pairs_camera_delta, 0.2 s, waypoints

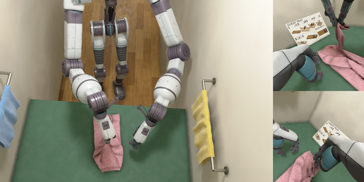R -151 244 1382, -11 46 88, 34 85 -40, 0, tips 21 43 152, 35 56 153, 6 57 153. L -17 283 1530, -36 36 86, 28 -84 47, 30, tips 21 -33 153, 30 -83 155, 6 -83 155. Base. Camera 2385, 11 -45 -88

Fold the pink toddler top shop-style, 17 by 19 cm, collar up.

R: position x=+8 y=-15 z=+26 rotation rx=+0.0 ry=-0.5 rz=-0.3 thumb thumb_x=+3 thumb_y=+22 thumb_z=-7 index index_x=-7 index_y=-12 index_z=-6 middle middle_x=+0 middle_y=-5 middle_z=-3 | L: position x=+0 y=+0 z=+1 rotation rx=+0.0 ry=-0.4 rz=-0.8 grip=+1 thumb thumb_x=+0 thumb_y=+0 thumb_z=+0 index index_x=+0 index_y=+0 index_z=+0 middle middle_x=+0 middle_y=-1 middle_z=+0
